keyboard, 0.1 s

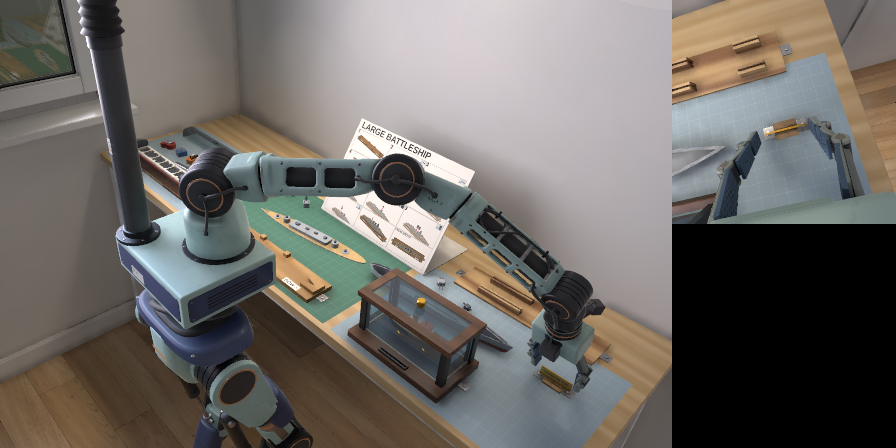R 499 887 825, 27 93 26, 69 0 -73, 84. Base. Camera 936, 2 55 84, 100 -4 0

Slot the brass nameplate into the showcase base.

> d1 f1 w1 x1
